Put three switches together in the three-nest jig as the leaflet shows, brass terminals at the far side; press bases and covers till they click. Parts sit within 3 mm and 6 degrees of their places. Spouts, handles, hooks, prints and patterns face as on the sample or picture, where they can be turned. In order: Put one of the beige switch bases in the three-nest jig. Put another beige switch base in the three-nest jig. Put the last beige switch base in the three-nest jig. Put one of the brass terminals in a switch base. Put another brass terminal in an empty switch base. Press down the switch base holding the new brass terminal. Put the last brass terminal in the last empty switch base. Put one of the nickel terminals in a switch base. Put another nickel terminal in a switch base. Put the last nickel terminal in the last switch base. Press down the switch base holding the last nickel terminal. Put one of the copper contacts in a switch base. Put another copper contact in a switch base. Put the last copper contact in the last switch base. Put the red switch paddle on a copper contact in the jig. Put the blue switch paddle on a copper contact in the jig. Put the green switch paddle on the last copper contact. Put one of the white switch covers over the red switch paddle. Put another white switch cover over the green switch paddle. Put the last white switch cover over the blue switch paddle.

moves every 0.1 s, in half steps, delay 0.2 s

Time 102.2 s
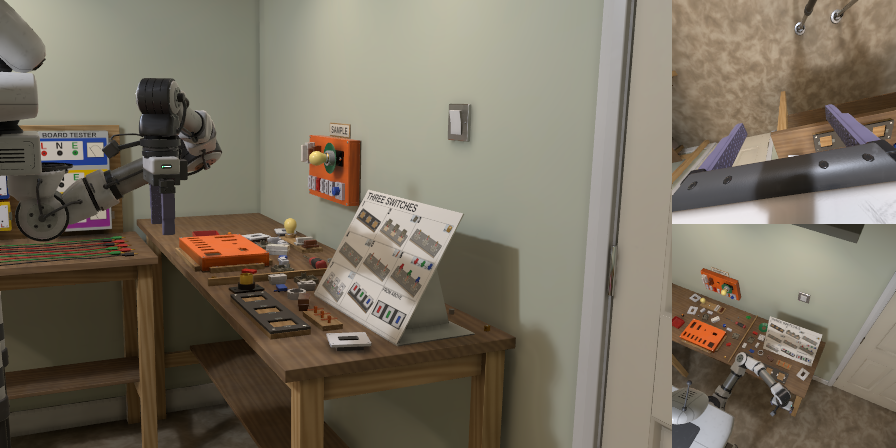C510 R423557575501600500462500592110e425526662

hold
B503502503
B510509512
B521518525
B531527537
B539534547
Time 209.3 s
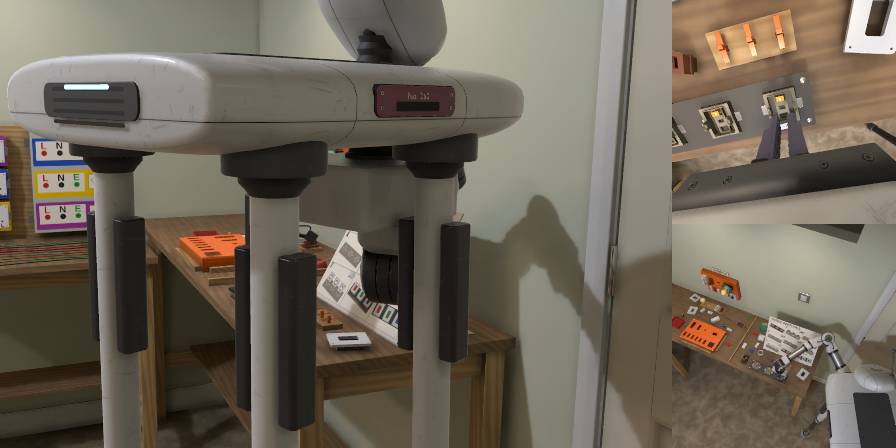C510 R472608628508600502540499408011e552531602

R500526500
R500518498
R500514500
R500510500
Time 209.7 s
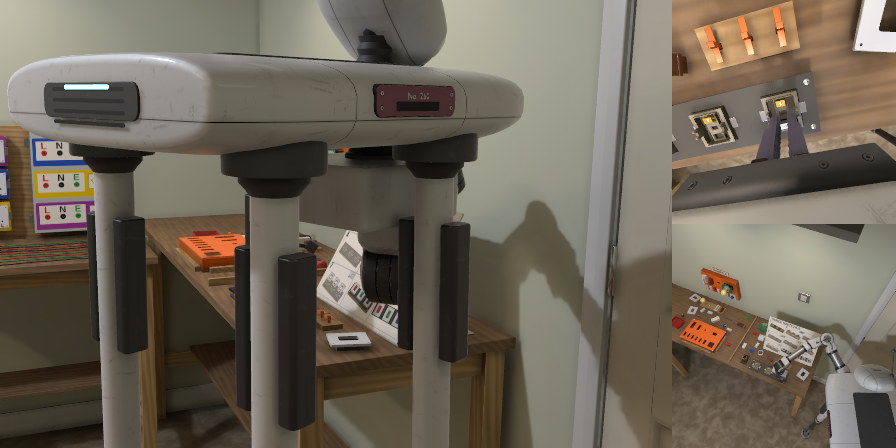C510 R472614628508600502540499408011e552534603

hold
hold
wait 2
R500500500
hold
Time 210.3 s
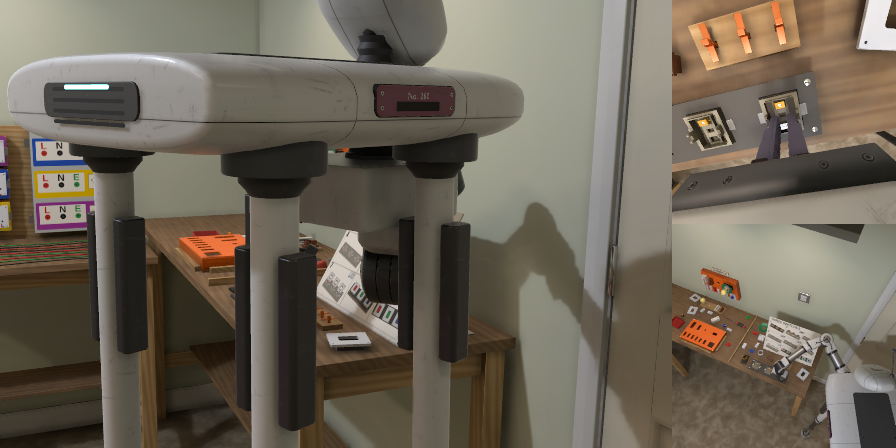C510 R473615628508600502540499408011e551535603

hold
hold
R500500500500500500503
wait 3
R500494500
R498476500
R498454506
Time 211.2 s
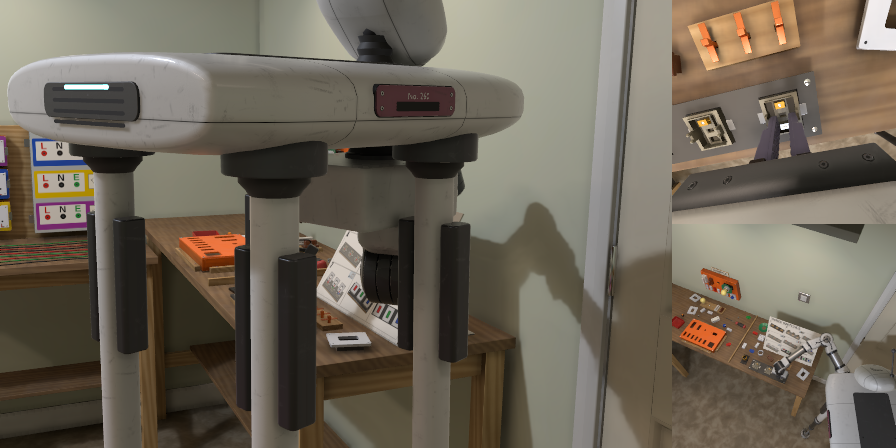C510 R473615628508600502540499408014e552534603

R493432520e500490496
R493430530e500506502
R493448530e496508504
R495470522
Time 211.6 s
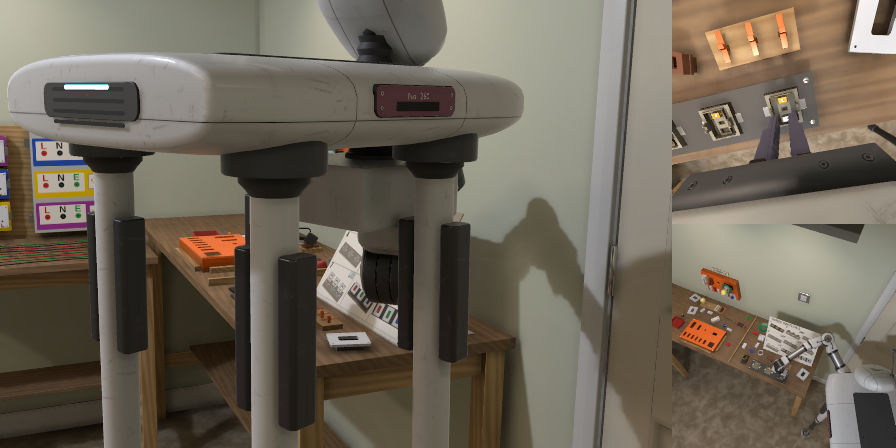C510 R472605631508600502540499408014e551533602

R498486512
hold
hold
hold
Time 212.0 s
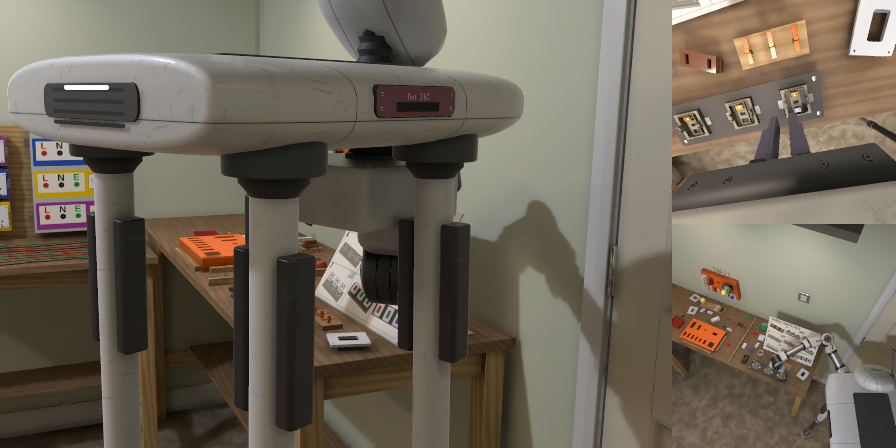C510 R471599635508600502540499408014e550533603

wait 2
B498502499
B494508497
B489515495
B483522492
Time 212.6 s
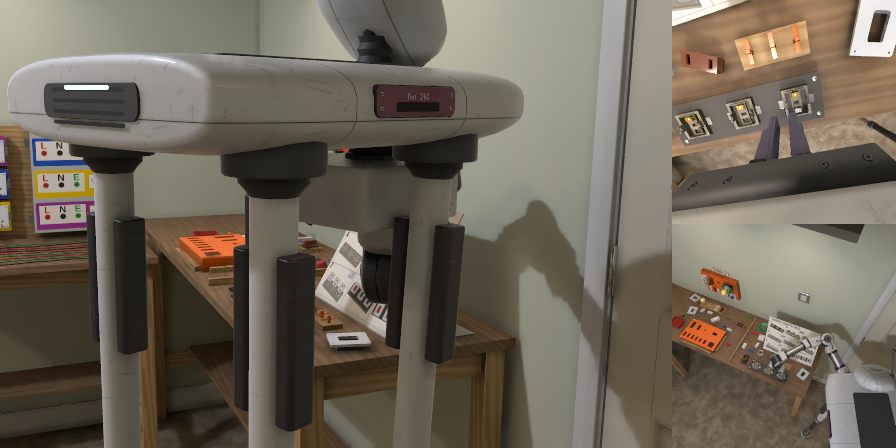C510 R471599635508600502539499408014e550533602

B479527490
B475532488
B472537487
B469541486
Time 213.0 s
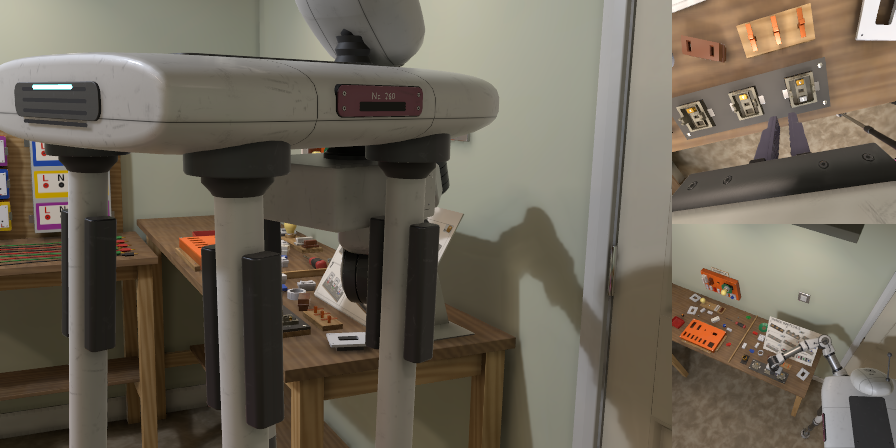C510 R463599636508600502537499407014e540533602

B467543485
B466544484
B466544484
B467543484
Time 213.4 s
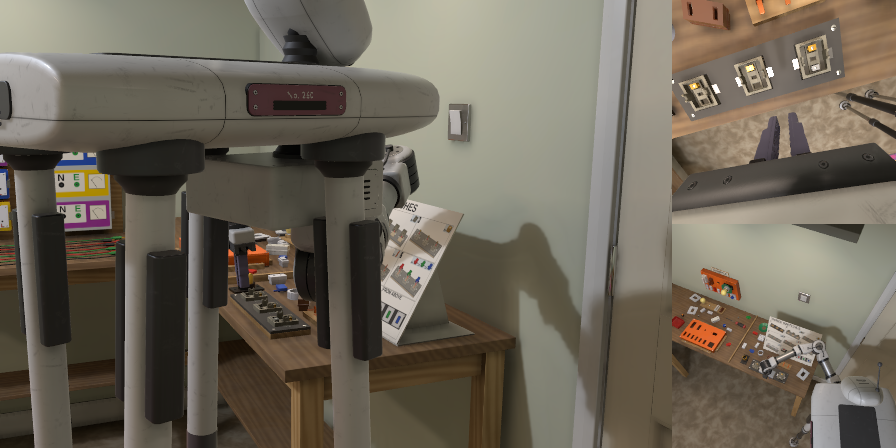C510 R448599640508600502533499406014e523533602

B469541485
B471538486
B474533488
B478528490
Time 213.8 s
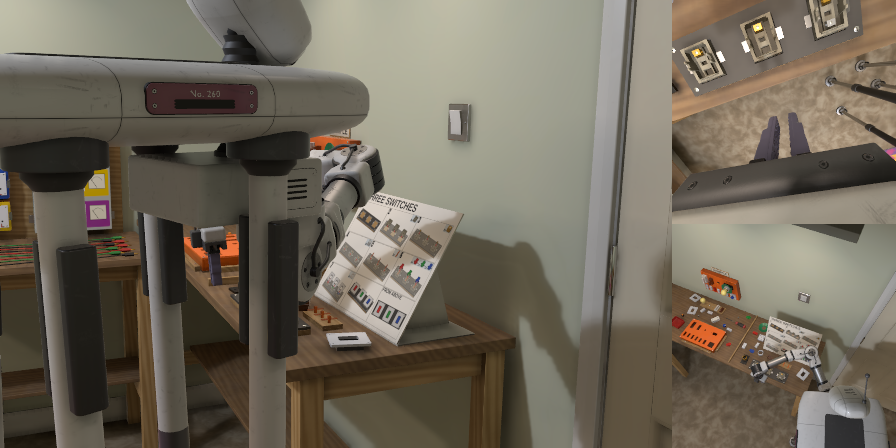C510 R432599644509600501529499404014e508533603

B483522492
B488516494
B493510497
hold
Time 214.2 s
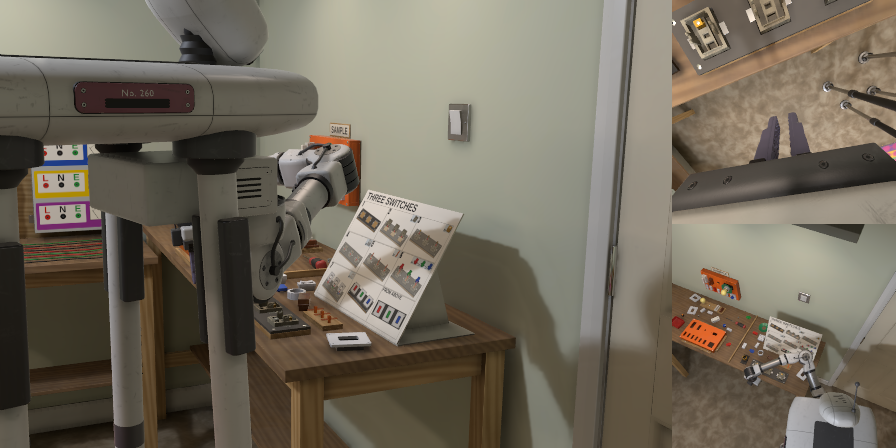C510 R425599647509600501527499404014e498533604

B499502499
B499502499
B499505498
B499508498
